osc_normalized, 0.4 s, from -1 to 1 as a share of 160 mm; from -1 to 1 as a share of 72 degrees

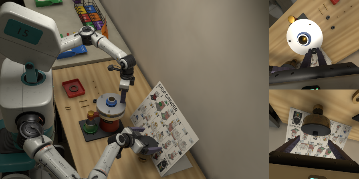R 603 -155 157, 78 33 -53, -39 92 0, 128. L 504 91 206, 0 0 -100, 33 94 0, 23. Base. Camera 170 -1042 1434, 23 68 -70, 97 -21 12

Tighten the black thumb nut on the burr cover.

[0.000, 0.000, 0.000, 0.000, 0.000, 0.000, -0.99, 0.001, 0.003, 0.000, 0.000, 0.000, 0.000, 0.45, 0.000, 0.000, 0.000]
